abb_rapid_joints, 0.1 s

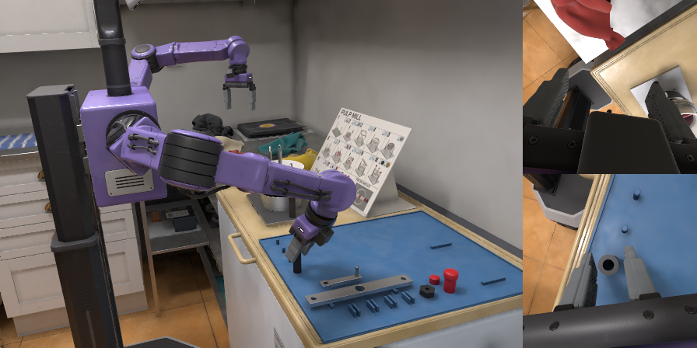R joints 127 77 32 103 99 87 -132, 401 -347 61, -23 44 -87, 89 46 0, 34. L joints 158 60 32 99 82 112 -148, 470 381 292, 0 0 -100, 71 -71 0, 94. Torso joints 688. Base. Camera 64 -1195 567, 27 91 -32, 95 -30 -5
T_ROB_R: MoveAbsJ [127.3,76.6,31.6,103.1,99.2,86.7,-132.0], vmax, fine, tool0;
T_ROB_R: g_MoveTo 33.8;
T_ROB_L: MoveAbsJ [157.7,60.0,31.7,99.2,81.9,111.6,-147.7], vmax, fine, tool0;
T_ROB_L: g_MoveTo 94.0;
Set_torso [688.4];
Set_base [0.0,0.0,0.0];

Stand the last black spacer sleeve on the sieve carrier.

T_ROB_R: MoveAbsJ [127.4,76.6,31.6,103.1,99.1,86.9,-132.0], vmax, fine, tool0;
T_ROB_R: g_MoveTo 0.0;
Set_base [0.0,0.1,0.0];
